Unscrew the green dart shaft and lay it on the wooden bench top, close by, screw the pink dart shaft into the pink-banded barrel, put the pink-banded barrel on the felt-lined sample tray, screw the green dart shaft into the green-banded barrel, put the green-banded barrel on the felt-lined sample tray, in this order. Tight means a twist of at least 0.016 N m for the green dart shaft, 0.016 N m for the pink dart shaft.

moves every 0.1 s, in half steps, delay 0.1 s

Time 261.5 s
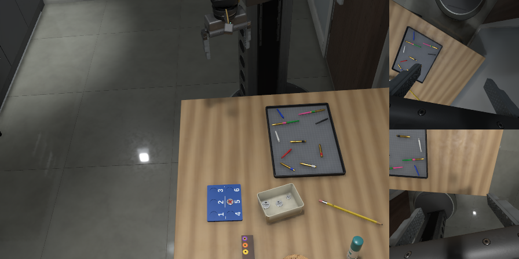C549 R502709502500600500404500471110e455612535 L596682516500600500596500529110e625596579

hold
B500500496
B500500485
B500500469
R496500502 B500500454
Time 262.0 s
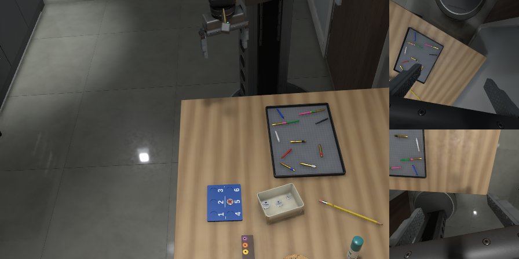C549 R499709503500600500403500474110e453612536 L593682515500600500597500526110e624596578

L494500500 B500500442
B500500434
R499500501 L497498500 B500500428
L499498501 B500500427
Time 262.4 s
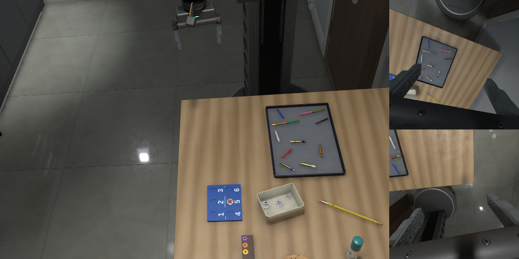C549 R479709515500600500400500491110e441612554 L573682510500600500600500509110e616596567

B500500428
B500500432
B500500440
B500500451
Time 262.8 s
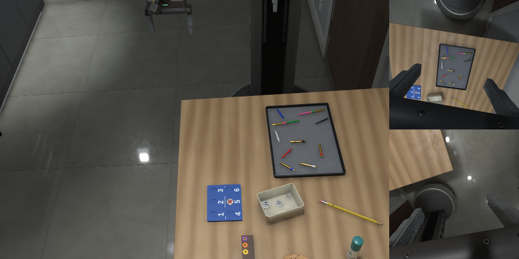C549 R458709533500600500401500512110e429612579 L549682509500600500599500488110e603596556

L504500498 B500500465
B500500481
hold
R504498496 L504500498
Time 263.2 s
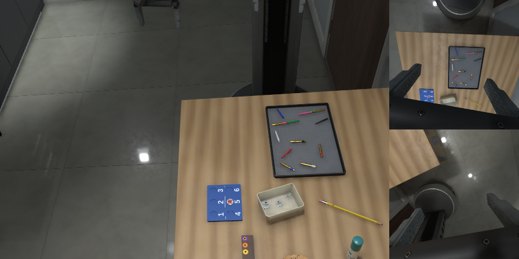C549 R450709542500600500402500521110e425612594 L539682509500600500598500479110e595596551

hold
L501500501
hold
hold
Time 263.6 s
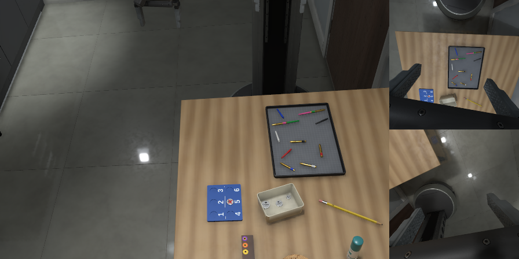C549 R451709542500600500402500521110e425612593 L540682509500600500598500479110e595596551

hold
L501500499
hold
hold
hold
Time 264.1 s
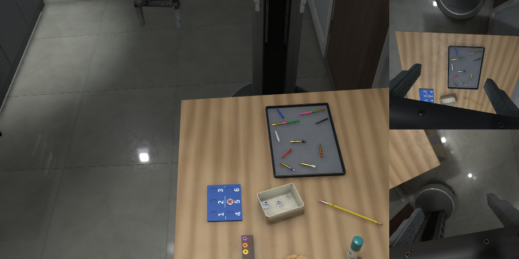C549 R451709541500600500402500521110e425612593 L540682509500600500598500480110e595596551

R497498500
R493496502499502499500
R484492502496506499500
R475490503493510496500e484504534
R466486504491514495500e478506546
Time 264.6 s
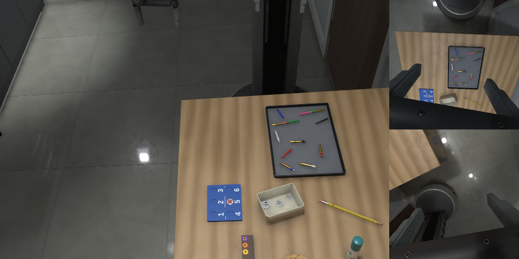C549 R449708542500600499403501522110e424612595 L540682509500600500598500480110e595596551

R458484507489516495500e474510556
R452484510486518492500e469518567
R448486511486520489500e465526574
R447488513484520485500e462536577
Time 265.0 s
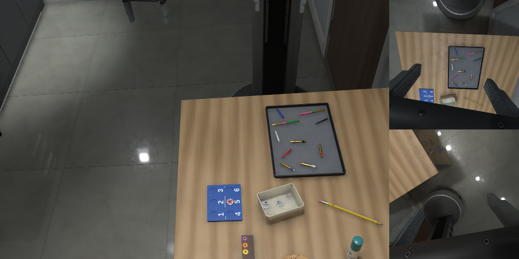C549 R441705543505599490406508533110e418615607 L540682509500600500598500479110e595596551

R448494514483520483500e459544580
R451500517481520482500e459556580
R455508512483520481500e459568574
R462516508483518478500e459582569
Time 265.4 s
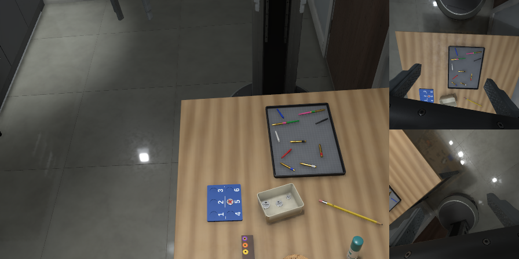C549 R430704546515596476414524544110e410624624 L540682509500600500598500479110e595595551

R472524503482514475500e460590559
R484530496482512472500e461600549
R497536486484508471500e464606532
R511540477484502471500e468612513
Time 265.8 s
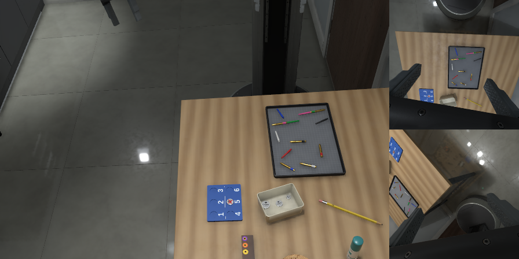C549 R423708547528588461426546549110e401644637 L540682509500600500598500479110e596595551

R525538465484498473500e472608498
R540536455484494473500e475608479
R551532447485490475500e481600459
R561526442488486478500e485594444
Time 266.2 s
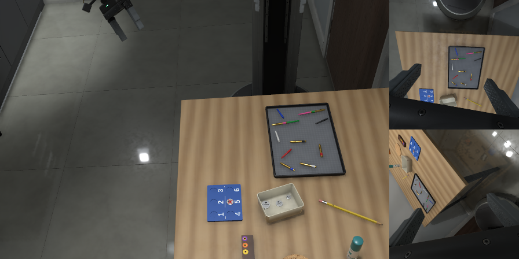C549 R428716540546575452437566542110e395667637 L540682509500600500598500479110e596596551

R571520440490484482500e491580434
R578512439490482485500e495564424
R582504440490478487500e501548418
R581500444491478492500e505536416
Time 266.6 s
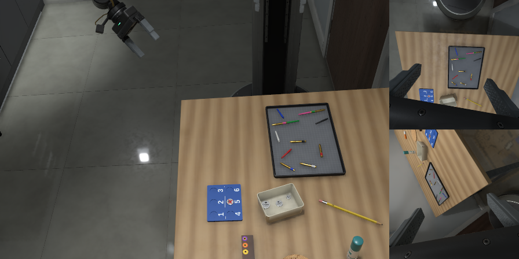C549 R442721527562563453443577528110e393685623 L540682509500600500598500480110e595595551

R582496449491478495500e508522416
R577492454491478497500e511514419
R570490462493480499500e512506426
R566490469493482502500e514502433
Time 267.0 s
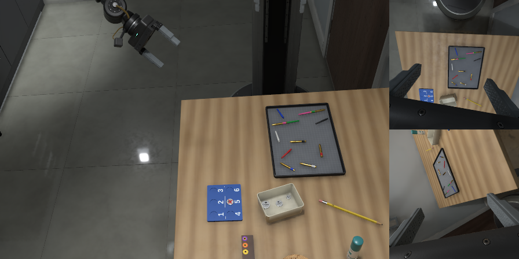C549 R459720516572557460444581514110e394690605 L540682509500600500598500480110e595596551

R555490475494486503500e513494443
R548492479496486504500e513488449
R538492484497488503500e512490459
R529494489497492503500e509494470
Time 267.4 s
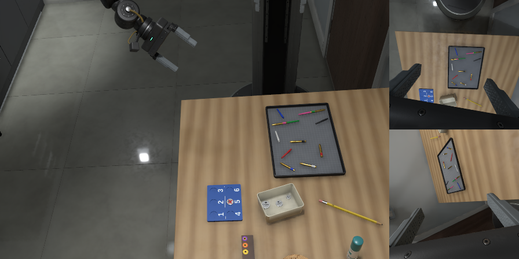C549 R471719510575557467441581504110e397689592 L540682509500600500598500480110e595595551

R518496495499496501500e505496483
R510498498
hold
hold
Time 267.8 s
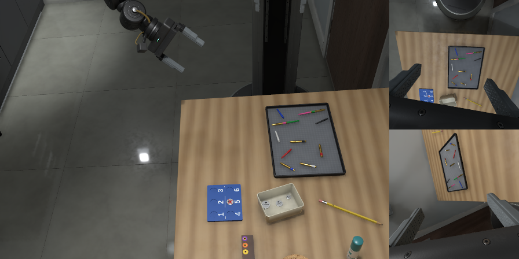C549 R476718508576557469440580501110e399688587 L540682509500600500598500480110e595595551

R501500499 L501512496500498500492
R504502498500500500493 L501526493500492500484
R506504497 L501542487500478500500
R508506497503502500486 L501554482500462500491
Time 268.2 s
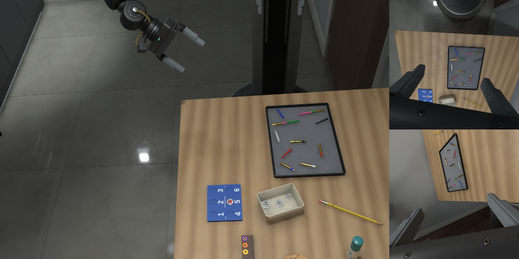C549 R476718508576557469440580501110e399688587 L540684509500600500598500482094e595596549

R510508496504502498500 L501562479500438500500e504538438
R514510494504502498491 L501564479500416500492e507546432
R515512493504504498500 L502560480500404500500
R518512495504504498489 L502558480500398500492
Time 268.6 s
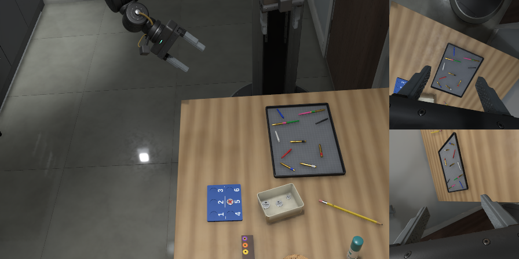C549 R478720507576557470441580503087e400689585 L540697505500600500597500525077e595604537

R520512494506504497500 L501554482499396501500
R521514492506504497487 L501556482497396500492
R522516491506506497500 L501556482500398500500
R524518490507506498486 L501556482500396500491
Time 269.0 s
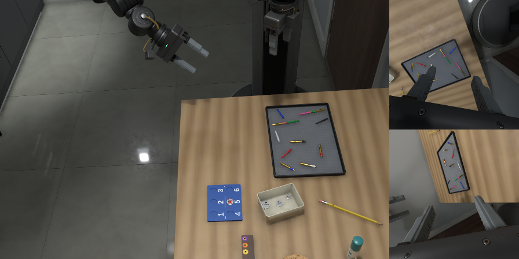C549 R482722506576557470442581508063e401692582 L540709500500600500554500584061e596613526

R527520490508506497500 L501554482500396500500e499546460
R529520489508506497484 L502556483500396500492
R528520491508506497500 L502556483500394500500
R528522488507506496484 L501556482499394499492
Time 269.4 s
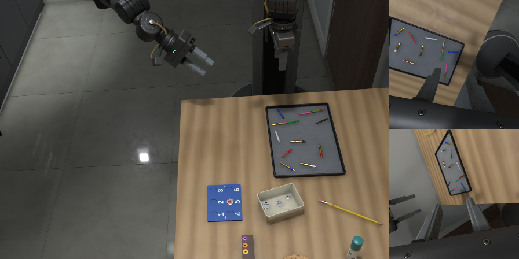C549 R488727504576557470444582515035e403695578 L541721497500600501481499598044e595624517

R528522488507506496500 L501554482499396499500
R527520490508506497500 L500554483499398501492
R525518491507506498500 L501552484499398501500e501554473
R527518490507506498500 L502550483500396500494e497552477
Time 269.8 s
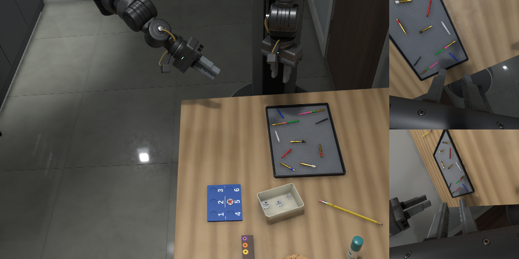C549 R493731501576557470447582522019e406698574 L541733493500600500418500557028e596637509

R524518492506504497500 L500548486500396500500e498552479
R521516492506504497500 L500548486500394500500
R518514493506504497500 L501548487500396500500
R518512493504504498500 L501546487500396500500
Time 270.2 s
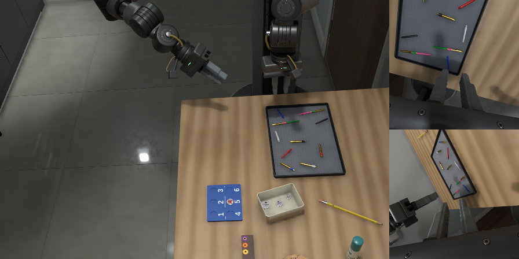C549 R499735499576557470450582528019e409701570 L541743489500600500401500484022e596648504

R517512494504504498500 L503544489499396499500
R514510494504504498500 L501542490499394499500e500550489
R511508497 L500542489500394500500e500544492
R510506498503502500500 L500540489500400500500e498544493
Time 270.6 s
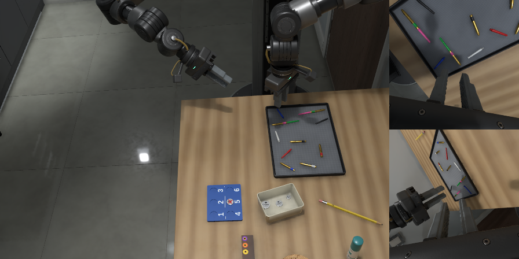C549 R502738498576557470452581532019e411704568 L541753487500600500440500420022e596660501

R507504498503502500500e503496494 L501538493500414500500
R506502497 L501536496500430500500
L501532496500454500500
L500524497500476500500
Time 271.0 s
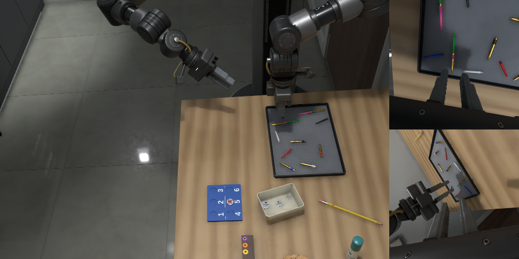C549 R504739497576558470452581534019e412704567 L541761485500600500501500400022e596669500

L499514499
hold
hold
L501498501
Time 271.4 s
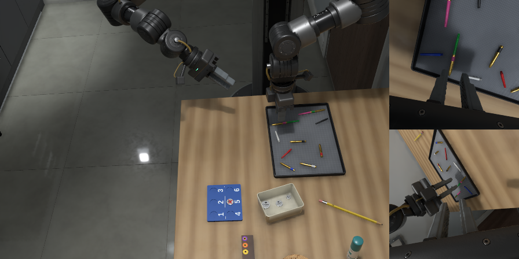C549 R504739497576558470452581534019e412704567 L541765485500600500511500401022e595673499

L501500501500500500492
L503510503
L503522506
L502536507
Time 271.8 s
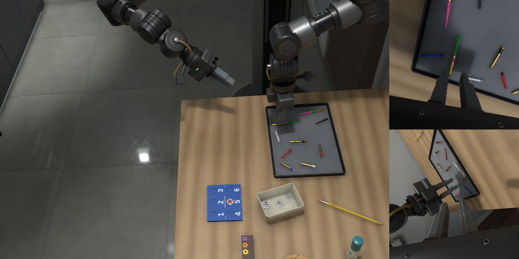C549 R504739497576558470452581534019e412704567 L541766485500600501511501401014e595673499

L502544507499498501500
L502538504
L501526501
L501516501
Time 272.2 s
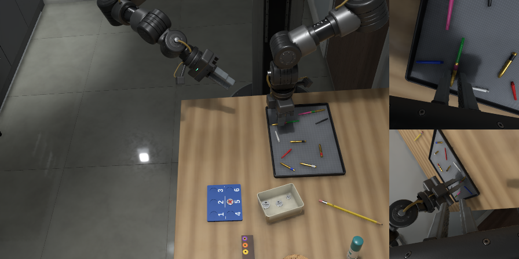C549 R504739497576558470452581534019e412704567 L542774486500600500512500401014e596679499

L501510501
L500506500
hold
hold
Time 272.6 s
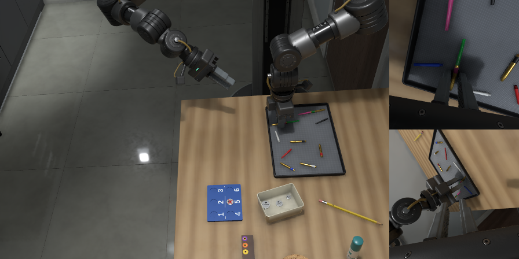C549 R504739497576558470452581534019e412704567 L542776486500600500512500401014e595681499

L500498500500500500486
hold
hold
hold
hold
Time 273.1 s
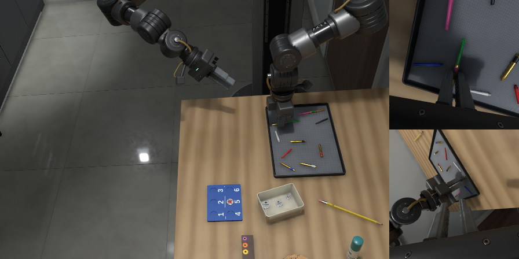C549 R504739497576558470452581534019e412704567 L542776486500600500512500401006e595681499

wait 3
L500490500
L500478500500502500500
L499468501500510500500
L499466501500522503500
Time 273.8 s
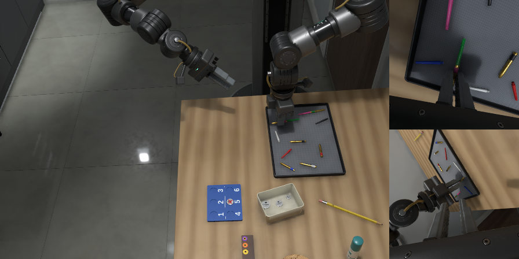C549 R504739497576558470452581534019e412704567 L542773486499600500511500401006e596679499

L496468502502542507500
L493474502503564511500
L490478502500582514500e514468500
L489482500498592517500e517470500
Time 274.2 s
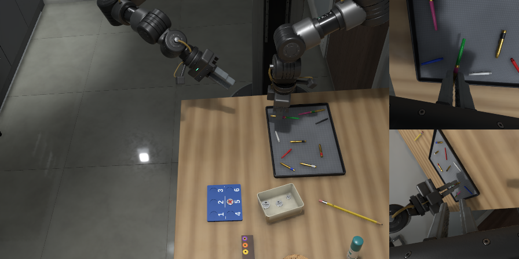C549 R504739497576558470452581534019e412704567 L540767486494600502474501403006e598674499

L487482502496596518500e520472500
L486484503495598520500e520478500
L484482502491598521500e516476501
L484482502486596523500e516478501
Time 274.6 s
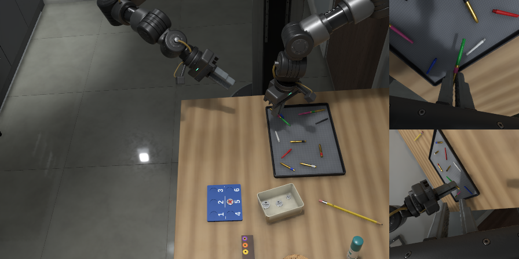C549 R504739497576558470452581534019e412704567 L537763487483598507418490443006e602668499

L483484503485596524500e516480501
L480484503482596524500e513482501
L480486503479594527500e510486501
L480486503477594527500e510486501
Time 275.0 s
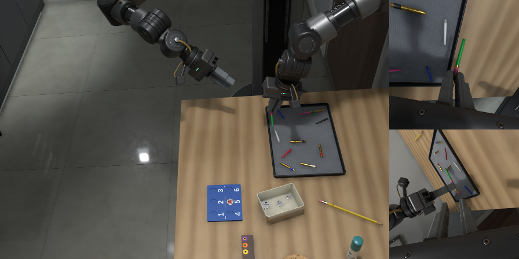C549 R504739497576558470452581534019e412704567 L533760487473596511405471511006e605663499

L480486503472594529500e510488501
L478486506472592529500e507490501
L479488505471588530500e511498500
L479486505467588532500e513504498
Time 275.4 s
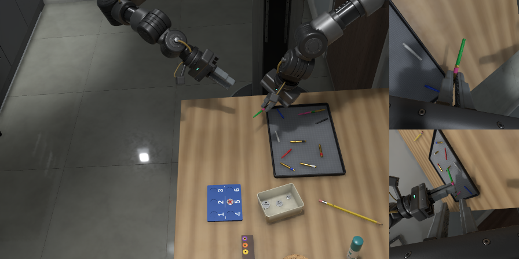C549 R504739497576558470452581534019e412704567 L529757488462591515442463573006e606661499

L479486505463588533500e517510497
L478486506461584532500e511510497
L478488506462578531500
L476486508468566528500
